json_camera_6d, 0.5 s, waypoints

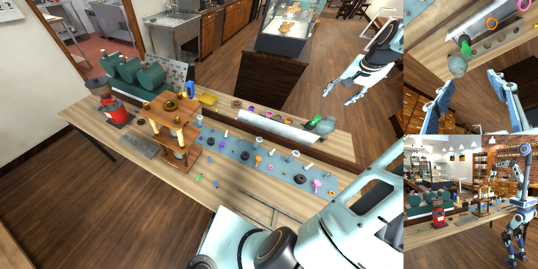R 611 -171 602, 30 32 90, -70 -56 44, 74. Base. Head 30 52. Camera 713, 0 -62 -79
{"arm": {"position": [0.611, -0.171, 0.602], "rotation": [-0.644, 0.763, -0.058, -0.703, -0.560, 0.439], "gripper": 0.074}, "base": [0.000, 0.000, 0.000], "head": [0.517, 0.904]}

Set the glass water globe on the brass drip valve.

{"arm": {"position": [0.741, -0.099, 0.736], "rotation": [-0.581, 0.811, 0.066, -0.717, -0.549, 0.428], "gripper": 0.074}, "base": [0.000, 0.000, 0.000], "head": [0.515, 0.904]}
